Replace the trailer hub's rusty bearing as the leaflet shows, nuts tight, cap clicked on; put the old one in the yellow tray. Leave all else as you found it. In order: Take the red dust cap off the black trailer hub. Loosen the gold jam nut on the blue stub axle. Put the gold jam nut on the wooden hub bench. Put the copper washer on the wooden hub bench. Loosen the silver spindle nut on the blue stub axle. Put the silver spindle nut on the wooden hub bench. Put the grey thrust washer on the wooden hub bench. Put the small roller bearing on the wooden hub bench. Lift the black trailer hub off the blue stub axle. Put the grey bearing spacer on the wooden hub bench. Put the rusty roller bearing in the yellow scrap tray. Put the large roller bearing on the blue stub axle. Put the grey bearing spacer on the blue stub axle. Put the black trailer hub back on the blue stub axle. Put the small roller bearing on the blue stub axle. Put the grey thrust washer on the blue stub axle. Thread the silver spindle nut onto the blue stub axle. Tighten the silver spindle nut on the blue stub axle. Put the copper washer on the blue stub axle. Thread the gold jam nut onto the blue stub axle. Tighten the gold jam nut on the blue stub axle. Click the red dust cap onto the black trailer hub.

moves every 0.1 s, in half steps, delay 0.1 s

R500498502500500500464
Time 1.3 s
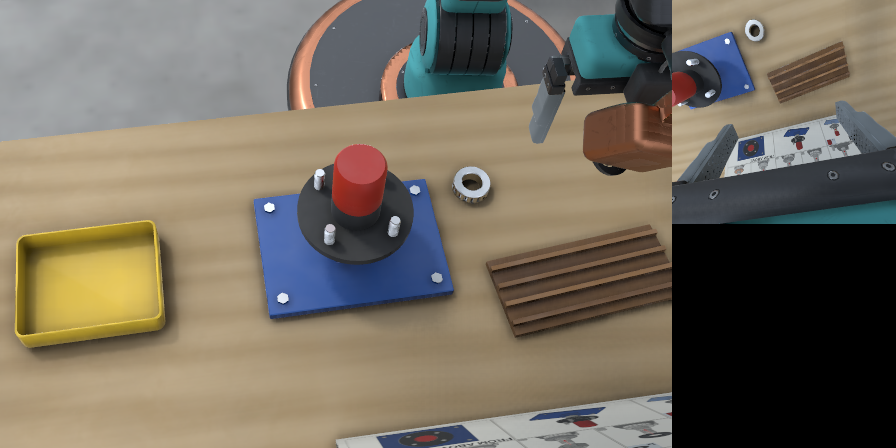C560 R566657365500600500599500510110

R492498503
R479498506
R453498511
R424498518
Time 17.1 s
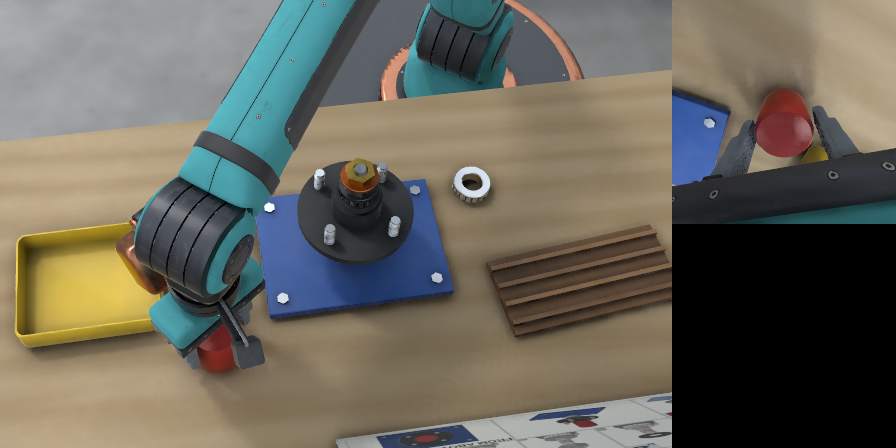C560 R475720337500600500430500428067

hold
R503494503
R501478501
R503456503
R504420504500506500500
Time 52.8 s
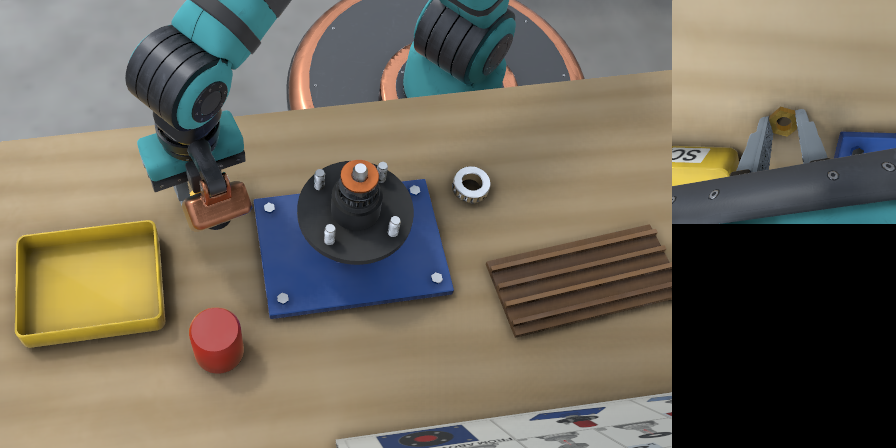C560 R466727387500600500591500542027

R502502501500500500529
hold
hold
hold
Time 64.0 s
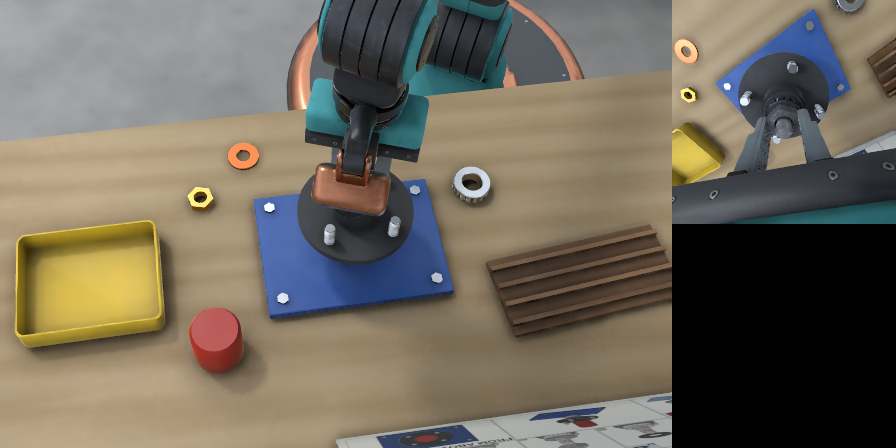C560 R513690371500600500600500491031

R502498502500354500500
R502498502500354500500
R501498503500354500500
R500498503500354500500
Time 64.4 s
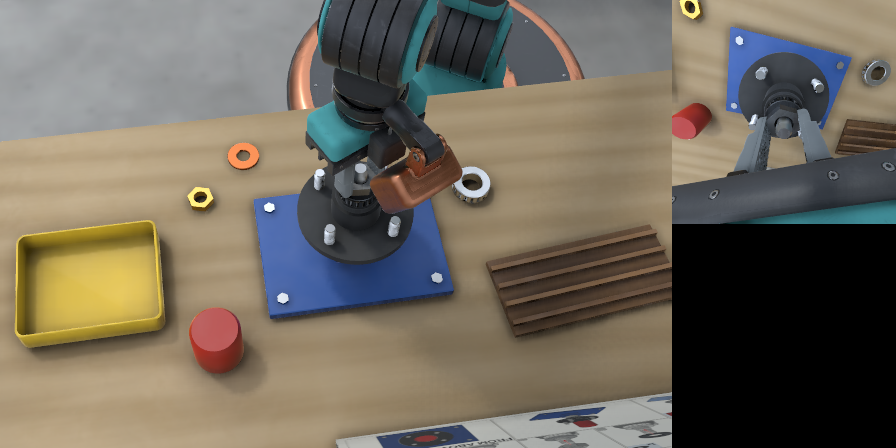C560 R513690371500600500575500566031

R500498503500354500500
R501498502500354500500
R501498502500354500500
R500498502500354500500
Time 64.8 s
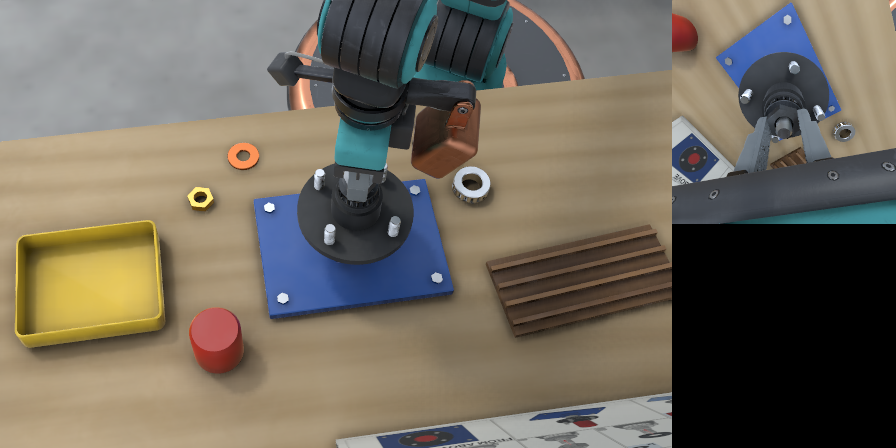C560 R513690371500600500504500600031

R500498502500354500500
R499498502500354500500
R501498503499386502500
R502498501499430502500
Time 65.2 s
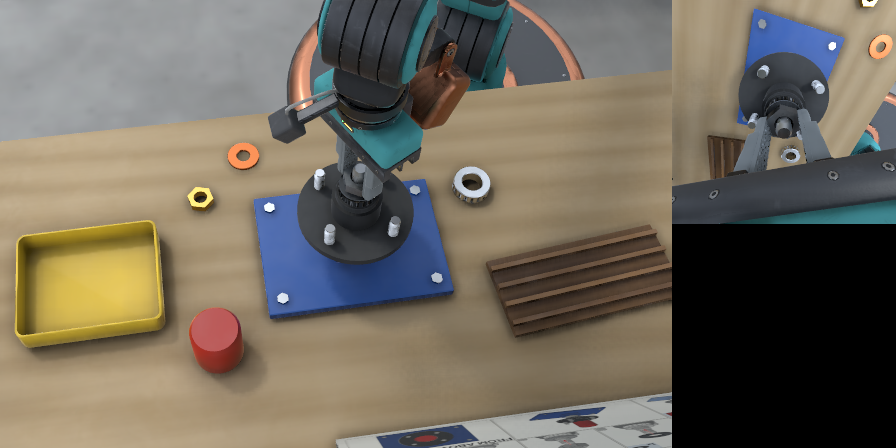C560 R513690372500600500431500572031

hold
R501498502500490500500
hold
hold
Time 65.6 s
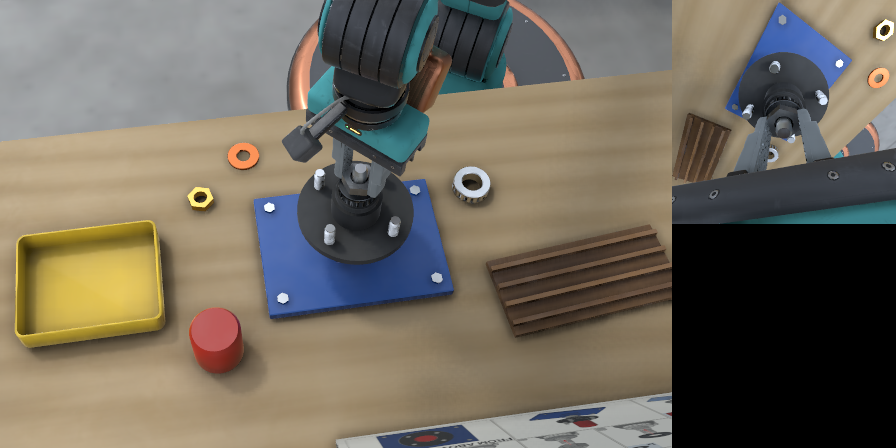C560 R513690372500600500417500556031

hold
R501498502498532501516
R501500502498568501500
R501498502500606500500
R501498501500628500500
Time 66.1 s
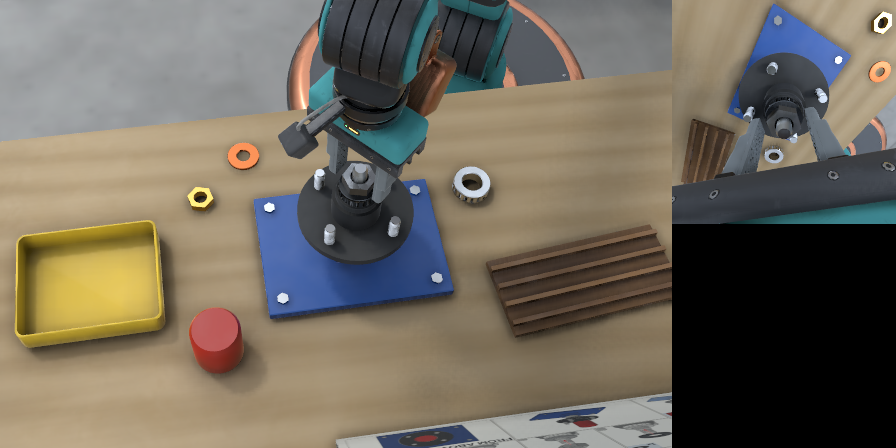C560 R513690371500600500425500567047

R502498501500640500500
R501498503500644500500
R501498503498646499500
R500498502498648500500
